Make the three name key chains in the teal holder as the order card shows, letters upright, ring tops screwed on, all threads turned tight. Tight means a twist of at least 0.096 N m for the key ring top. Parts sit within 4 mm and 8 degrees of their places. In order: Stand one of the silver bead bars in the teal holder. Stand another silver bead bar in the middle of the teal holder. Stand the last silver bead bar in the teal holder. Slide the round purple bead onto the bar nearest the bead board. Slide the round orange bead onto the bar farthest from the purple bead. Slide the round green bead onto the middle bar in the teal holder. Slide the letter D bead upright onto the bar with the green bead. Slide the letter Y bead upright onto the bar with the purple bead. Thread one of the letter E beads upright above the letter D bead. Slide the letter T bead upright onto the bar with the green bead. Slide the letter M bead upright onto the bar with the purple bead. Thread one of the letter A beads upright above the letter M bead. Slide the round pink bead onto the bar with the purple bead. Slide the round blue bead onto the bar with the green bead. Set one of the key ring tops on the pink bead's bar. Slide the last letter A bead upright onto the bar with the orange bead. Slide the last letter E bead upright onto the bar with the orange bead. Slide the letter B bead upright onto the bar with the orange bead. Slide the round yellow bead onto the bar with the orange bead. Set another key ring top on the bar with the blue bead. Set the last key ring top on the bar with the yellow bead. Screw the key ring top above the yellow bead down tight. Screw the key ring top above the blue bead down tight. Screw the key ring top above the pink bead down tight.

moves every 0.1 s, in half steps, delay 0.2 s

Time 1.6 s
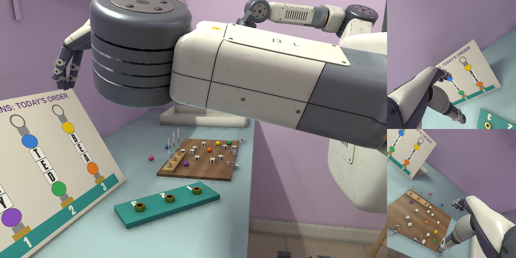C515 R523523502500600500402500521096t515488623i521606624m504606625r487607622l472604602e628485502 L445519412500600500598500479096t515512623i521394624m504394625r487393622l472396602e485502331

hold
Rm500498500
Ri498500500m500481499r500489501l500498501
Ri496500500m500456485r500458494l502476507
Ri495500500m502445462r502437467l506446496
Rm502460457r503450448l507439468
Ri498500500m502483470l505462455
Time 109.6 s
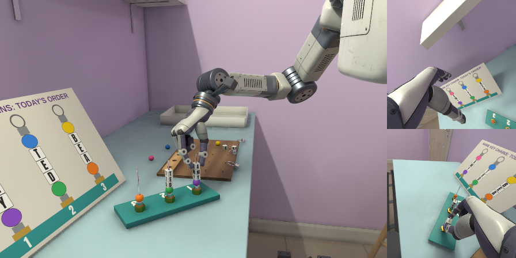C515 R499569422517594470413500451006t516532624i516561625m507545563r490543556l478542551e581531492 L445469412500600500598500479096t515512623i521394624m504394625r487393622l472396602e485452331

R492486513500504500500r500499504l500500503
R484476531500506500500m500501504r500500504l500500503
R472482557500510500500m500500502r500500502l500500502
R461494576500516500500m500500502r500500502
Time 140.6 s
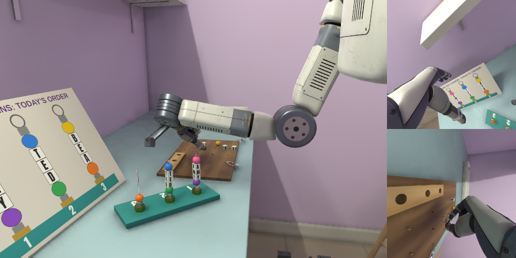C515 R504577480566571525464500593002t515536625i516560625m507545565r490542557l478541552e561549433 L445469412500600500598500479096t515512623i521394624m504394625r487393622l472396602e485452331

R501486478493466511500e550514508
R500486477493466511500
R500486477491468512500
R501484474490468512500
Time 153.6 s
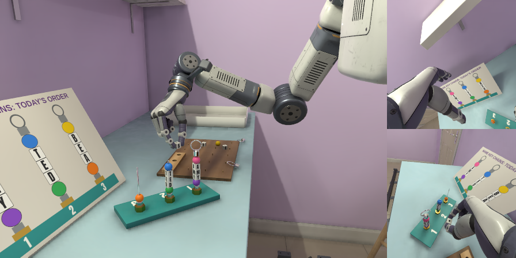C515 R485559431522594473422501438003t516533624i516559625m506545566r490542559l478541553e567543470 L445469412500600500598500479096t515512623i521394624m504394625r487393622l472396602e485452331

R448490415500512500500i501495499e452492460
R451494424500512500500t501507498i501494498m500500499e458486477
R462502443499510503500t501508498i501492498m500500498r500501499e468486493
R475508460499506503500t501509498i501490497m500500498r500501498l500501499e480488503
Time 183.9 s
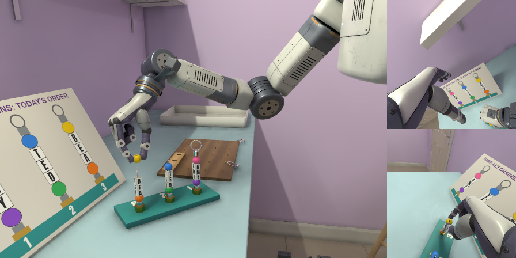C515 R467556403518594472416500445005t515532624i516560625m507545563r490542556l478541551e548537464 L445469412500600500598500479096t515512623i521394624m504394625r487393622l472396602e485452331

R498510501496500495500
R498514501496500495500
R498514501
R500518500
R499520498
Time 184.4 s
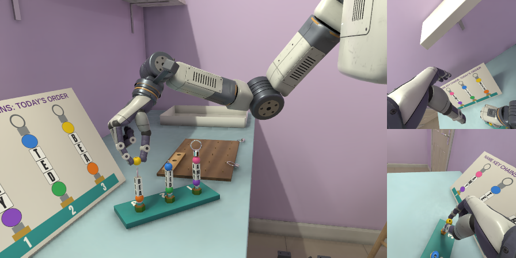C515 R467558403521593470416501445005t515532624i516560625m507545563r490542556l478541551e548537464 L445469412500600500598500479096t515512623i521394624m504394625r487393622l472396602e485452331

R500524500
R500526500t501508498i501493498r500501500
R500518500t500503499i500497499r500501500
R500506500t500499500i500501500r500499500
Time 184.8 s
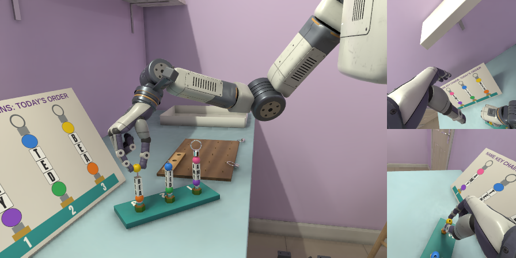C515 R467562403521593469416501445005t515532624i516560625m507545563r490542556l478541551e549538463 L445469412500600500598500479096t515512623i521394624m504394625r487393622l472396602e485452331

Rt500497500i500503500r500499500
Rt500495500i500505500
Rt500493500i500508500m500499505r500500503l500500503
Rt500495500i500506500m500499504r500499504l500499503
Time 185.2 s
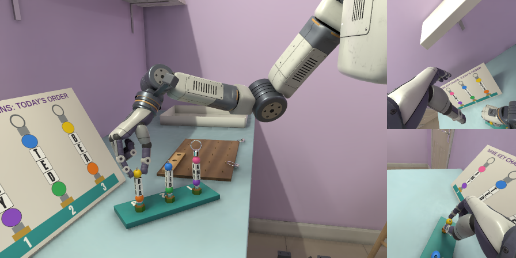C515 R467565403521593469416501445008t515531624i515562625m507545563r490542556l478541551e550538463 L445469412500600500598500479096t515512623i521394624m504394625r487393622l472396602e485452331

Rm500498507r500499507l501498506
R499498503500502500500t500501500i499500500m499500508r500499507l501498506
R498484511500508500500t500506499i500495499m499500506l501499504e504502501
R500470523503516501500t500503500i500497500m500501504l500500502
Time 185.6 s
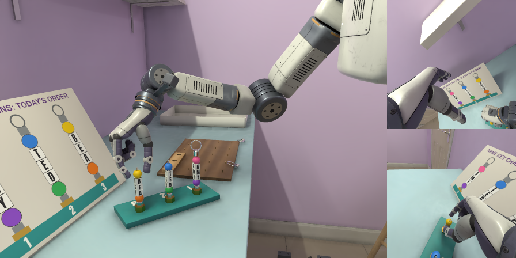C515 R467565403521593469416501445017t515525624i515569625m507544567r490541560l478541554e550538463 L445469412500600500598500479096t515512623i521394624m504394625r487393622l472396602e485452331

R511466536510534503500t500502500i500497500m500501501
R527474550515550505500t500499501i500500501
R544484556515558505500t500502500i500497500
R553492557514558503500t500499500i499500500
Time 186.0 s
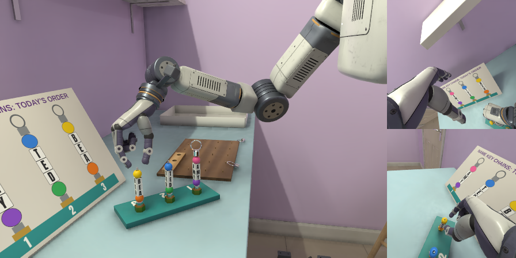C515 R467560407516594470410501457012t515528624i515566625m506543574r490540566l478539559e553539465 L445469412500600500598500479096t515512623i521394624m504394625r487393622l472396602e485452331

R558498560515560501500
R561504563518560498500i500501500
R565510562518558496500
R567514563518558496500
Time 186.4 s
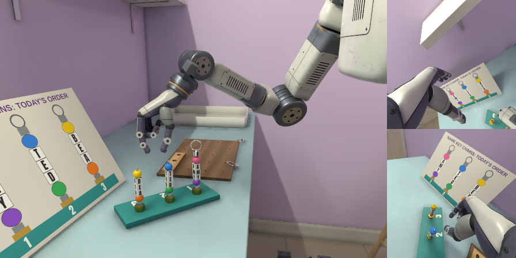C515 R477557420501597477400501500012t515528624i515566625m506544574r490540566l478539559e568544469 L445469412500600500598500479096t515512623i521394624m504394625r487393622l472396602e485452331

R568516565517560494500
R567518563516560490500
R569522562515560488500
R569526560514560486500
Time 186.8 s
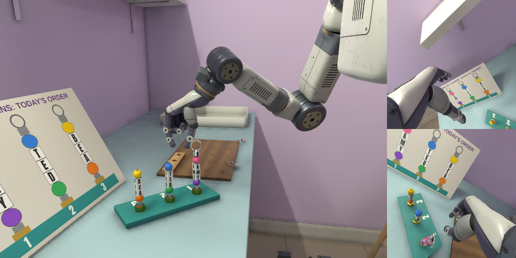C515 R491560435495599489410500543013t515527624i515566625m506544574r490540566l478539559e581548468 L445469412500600500598500479096t515512623i521394624m504394625r487393622l472396602e485452331

R569530560514560484500
R566530559512558485500
R563532558509560484500e526512467
R561534557508560482500e529524415
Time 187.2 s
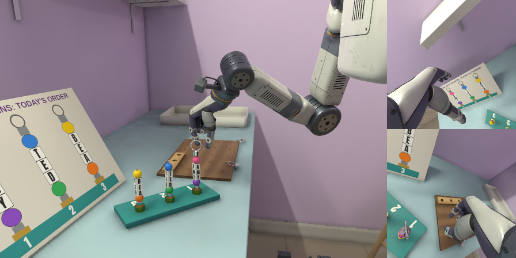C515 R504564447500600499433501574013t515527624i515566625m506544574r490540566l478539559e589550463 L445469412500600500598500479096t515512623i521394624m504394625r487393622l472396602e485452331

R560540553506560481500e527528373
R559544547504558482500e511520373
R553546540503558480500e491510388
R545546535501554480500e476504409
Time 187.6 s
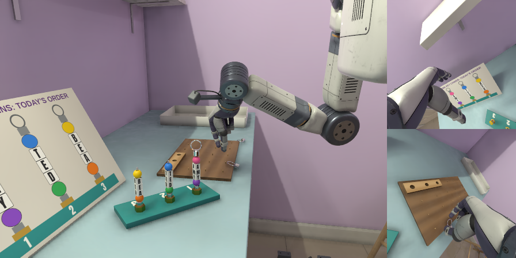C515 R519571461512599502477501597013t515527624i515566625m506544574r490540566l478539559e595554448 L445469412500600500598500479096t515512623i521394624m504394625r487393622l472396602e485452331

R532544523501540485500e478500444
R519538510501524491500
R508522504501512496500
R502508499499504498500
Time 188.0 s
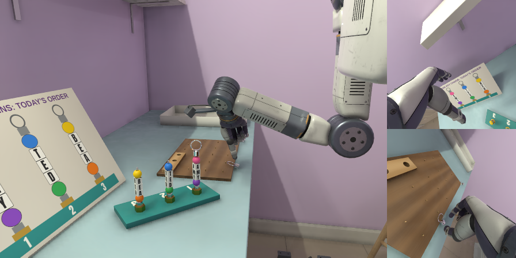C515 R529579468523597496512501599013t515527624i515566625m506544574r490540566l478539559e593555429 L445469412500600500598500479096t515512623i521394624m504394625r487393622l472396602e485452331

R499502498
hold
hold
hold
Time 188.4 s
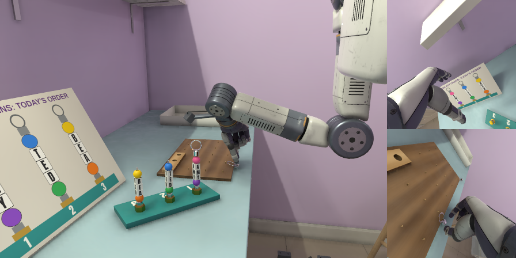C515 R530583469525597494520500598013t515527624i515566625m506544574r490540566l478539559e592555428 L445469412500600500598500479096t515512623i521394624m504394625r487393622l472396602e485452331

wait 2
R504512501500502500500e508500510
R506526500500504500500e512500517
R506528500e511500513
R504520501t500504500i500495500
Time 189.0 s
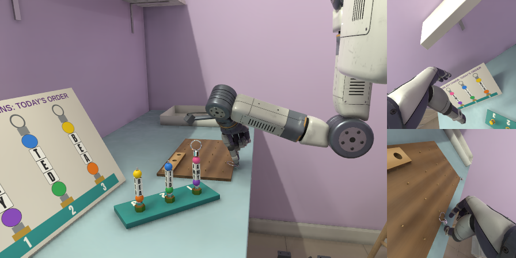C515 R531585469525597494521500598013t515527624i515566625m506544574r490540566l478539559e593555429 L445469412500600500598500479096t515512623i521394624m504394625r487393622l472396602e485452331

R502512499
R502506499t500504500i500495500
R500504500t500503500i500494500
R500502500t500503500
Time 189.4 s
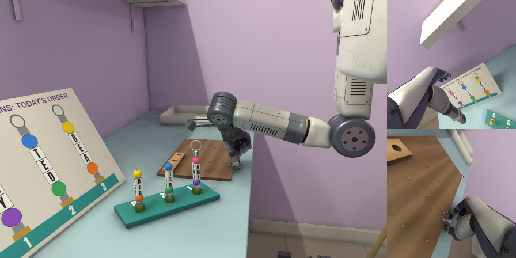C515 R532589469525597494522500598009t515530624i515563626m506544574r490540566l478539559e594555430 L445469412500600500598500479096t515512623i521394624m504394625r487393622l472396602e485452331

Rt500503501i501494500
Rt500503500
R499500498t500502499i501494498
R499490498t501506497i502491496m500500497r500500498l501500498
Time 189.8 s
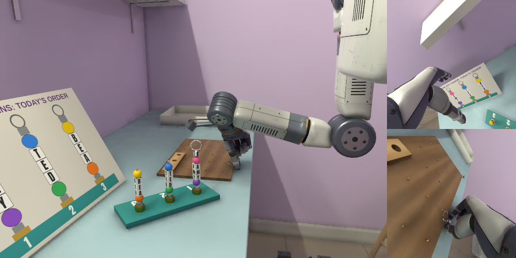C515 R532589469525597494522500598004t515533625i516559627m506544574r490540566l478539559e595555430 L445469412500600500598500479096t515512623i521394624m504394625r487393622l472396602e485452331

R499476498500498500500i501492497r500500497
R496470495501488508500t501508498m500500497l501501497
R492474490501478515500t500506499i500496499m500500497r500500497
R488476485502470516500m500500497l500500498e540498515
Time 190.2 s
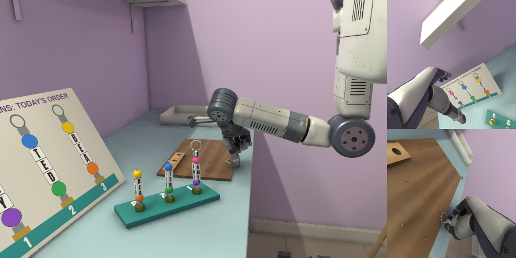C515 R531585469525597495520500598003t515532624i516556625m506544571r490540563l479539557e594555430 L445469412500600500598500479096t515512623i521394624m504394625r487393622l472396602e485452331

R485478482502468518500t501505499r500501498l500500498e543496531
R484480478500468519500e542494527
R481480477499470520500e537494519
R479480478497470520500
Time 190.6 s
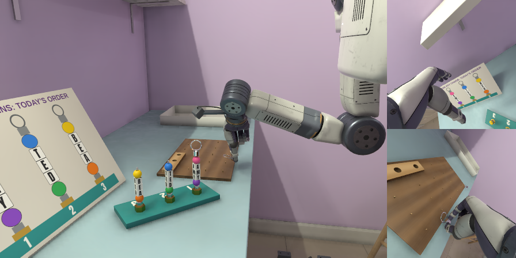C515 R529581466514599500501500600003t515532624i516557626m506544569r490541561l479540555e602555434 L445469412500600500598500479096t515512623i521394624m504394625r487393622l472396602e485452331

R477480477497468520500
R476478475496468518500e527492545
R473480473494468519500e521488571
R474482475492468518500e520486561
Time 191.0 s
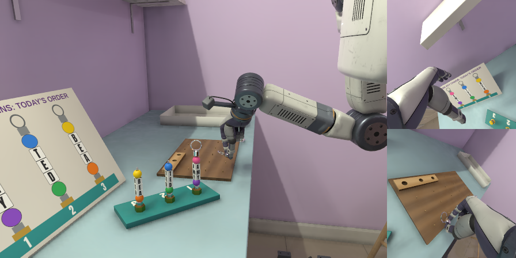C515 R523576460498600499475500597003t515532624i516557626m506544568r490541561l479540554e609553437 L445469412500600500598500479096t515512623i521394624m504394625r487393622l472396602e485452331

R473482473490468519500e519488540
R473482472490468519500t501506499
R471482472489468517500
R470482475489468517500
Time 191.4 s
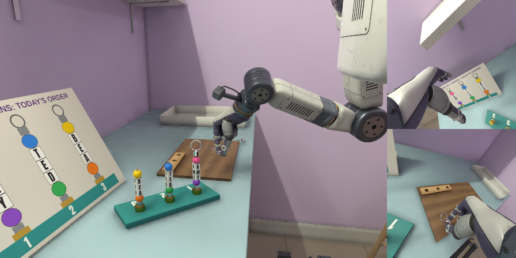C515 R517572454486599492453501588003t515532624i516557626m506544568r490541561l479540554e613551449 L445469412500600500598500479096t515512623i521394624m504394625r487393622l472396602e485452331

R470482475489468517500t501507498i501494498m500500499r500500499
R470484475486468516500t501508498i501493498m500500498l500501499
R470484475486468514500i501492498r500501498
R470484475486468514500m500500498l500501499
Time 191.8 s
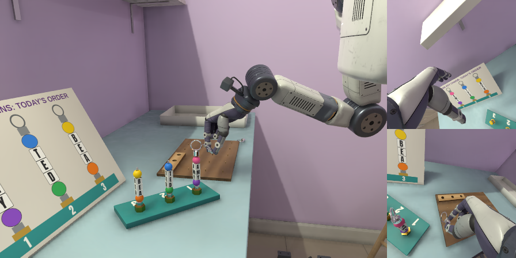C515 R510568447478595479433500574003t515533624i516557626m506544568r490541560l479540554e615549456 L445469412500600500598500479096t515512623i521394624m504394625r487393622l472396602e485452331

R467484474485468512500m500500498r500501498
R465484474483468512500l500500499e480484550
R466486476483468511500
R468488476482468509500
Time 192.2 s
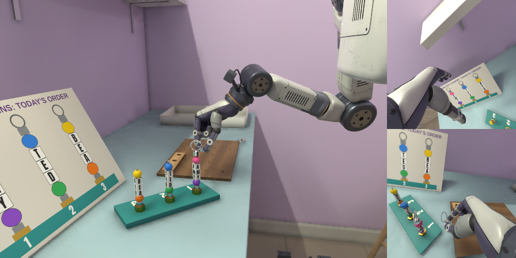C515 R503564441476590464417500556003t515533624i516557626m506544565r490542558l478541553e613547464 L445469412500600500598500479096t515512623i521394624m504394625r487393622l472396602e485452331

R467488474482468509500
R465488474482468509500
R465490474481468507500
R465490474481468505500
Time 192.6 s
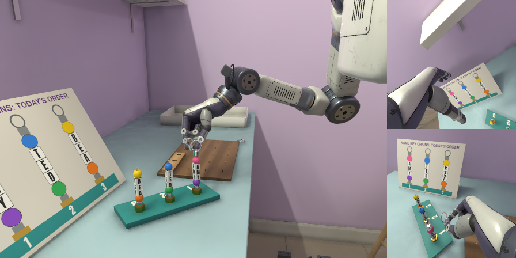C515 R496561435481583447406500534003t515533624i516557626m506544565r490542558l478541552e607543474 L445469412500600500598500479096t515512623i521394624m504394625r487393622l472396602e485452331

R466492476480468503500
R466492476480468503500
R466494476482468502500
R468496476481468500500
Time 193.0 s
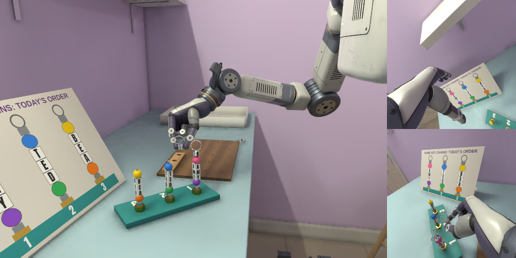C515 R489559429493574433401500511003t515533624i516557626m506544565r490542558l478541552e596540482 L445469412500600500598500479096t515512623i521394624m504394625r487393622l472396602e485452331

R468498477480470499500
R471500479480470497500t501506498i501495498
R474500480482470496500t501505499i501496499m500500501r500499501l501500501
R477504483484472497500m500500502r500499502l501500502
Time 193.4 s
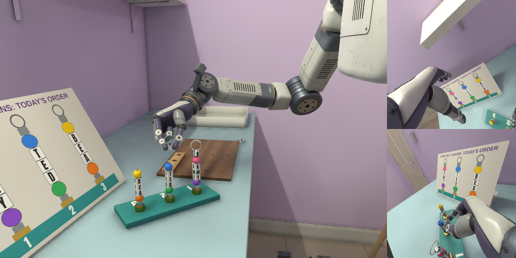C515 R483558423510563423401500488003t515533624i516557626m506544565r490542558l478541552e583539484 L445469412500600500598500479096t515512623i521394624m504394625r487393622l472396602e485452331

R483510487489478498500
R491508493493488498500
hold
hold
